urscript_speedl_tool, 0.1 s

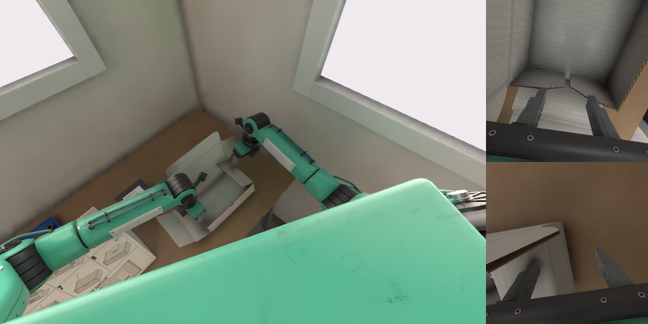R -6 742 496, -26 96 -6, 69 23 68, 79. L -183 772 278, 0 100 1, 76 1 -65, 57. Base. Camera 1655, 0 84 55, 100 0 0

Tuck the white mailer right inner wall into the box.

speedl(in_tool([-0.013, -0.040, 0.066, 0.00, 0.00, 0.00]), a=5) # right
rq_move(46) # right
speedl(in_tool([0.000, 0.000, 0.000, 0.00, 0.00, 0.00]), a=5) # left
rq_move(124) # left
set_base([0.000, 0.000, 0.00])
